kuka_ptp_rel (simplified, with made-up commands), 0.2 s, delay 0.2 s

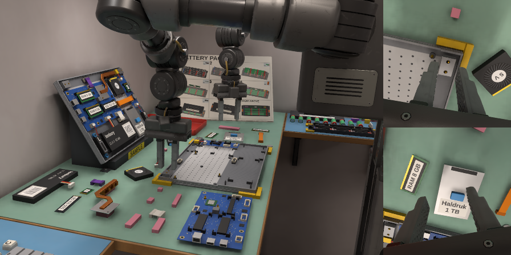R joints 100 49 -117 131 -72 -7 44, 389 -317 897, 0 0 -100, -82 -58 0, 51. L joints 97 17 -118 114 -63 -4 98, 442 134 866, 0 0 -100, 100 5 0, 24. Torso joints 741. Base. Camera 95 987 1222, 31 -91 -27, -95 -32 3

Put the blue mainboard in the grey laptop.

R: PTP_REL {A1 0.04, A2 0.08, A3 -0.01, A4 0.21, A5 -0.02, A6 -0.08, A7 0.12}
L: PTP_REL {A1 0.04, A2 -0.01, A3 0.04, A4 0.20, A5 -0.05, A6 -0.09, A7 0.20}
